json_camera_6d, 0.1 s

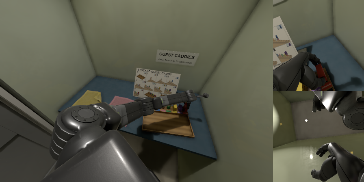R 362 254 87, 68 -73 -2, -54 -49 -68, 50, tips 15 14 124, 24 79 125, 6 80 125, -10 40 66, -22 39 59. L 419 119 758, 30 77 56, -16 62 -77, 40, tips 15 -17 124, 24 -73 126, 7 -72 125, -10 -43 56, -22 -42 51. Base. Head 48 43. Camera 689, 0 -74 -68
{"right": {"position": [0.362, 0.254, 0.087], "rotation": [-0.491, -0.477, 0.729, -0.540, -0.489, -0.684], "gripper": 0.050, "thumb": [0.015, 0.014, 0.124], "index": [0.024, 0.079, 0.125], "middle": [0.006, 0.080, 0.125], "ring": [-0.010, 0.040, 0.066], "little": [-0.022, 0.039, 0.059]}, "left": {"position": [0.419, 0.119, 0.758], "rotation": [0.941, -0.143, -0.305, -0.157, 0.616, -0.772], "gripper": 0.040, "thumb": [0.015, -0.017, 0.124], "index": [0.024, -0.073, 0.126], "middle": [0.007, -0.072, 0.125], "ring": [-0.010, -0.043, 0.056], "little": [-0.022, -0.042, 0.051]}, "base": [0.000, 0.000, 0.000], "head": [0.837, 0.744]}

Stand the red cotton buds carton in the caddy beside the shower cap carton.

{"right": {"position": [0.362, 0.254, 0.087], "rotation": [-0.491, -0.477, 0.729, -0.541, -0.489, -0.684], "gripper": 0.050, "thumb": [0.015, 0.014, 0.124], "index": [0.023, 0.079, 0.125], "middle": [0.006, 0.080, 0.125], "ring": [-0.010, 0.040, 0.066], "little": [-0.021, 0.039, 0.059]}, "left": {"position": [0.417, 0.124, 0.759], "rotation": [0.939, -0.138, -0.316, -0.157, 0.644, -0.749], "gripper": 0.025, "thumb": [0.016, -0.027, 0.123], "index": [0.024, -0.070, 0.125], "middle": [0.006, -0.067, 0.124], "ring": [-0.011, -0.042, 0.056], "little": [-0.021, -0.041, 0.052]}, "base": [0.000, 0.000, 0.000], "head": [0.836, 0.744]}
